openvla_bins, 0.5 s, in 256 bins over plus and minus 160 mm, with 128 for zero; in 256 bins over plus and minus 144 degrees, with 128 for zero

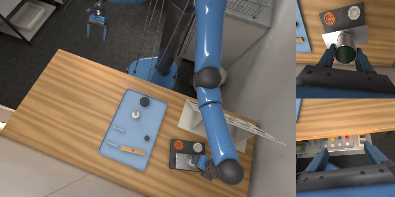R -323 -389 955, -23 87 44, -96 -27 4, 94. L 231 291 665, -6 32 94, 88 47 -11, 53. Base. Camera 1761, 6 -32 -95

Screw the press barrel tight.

128 128 128 128 128 128 255 128 128 128 125 144 176 118 128 128 128
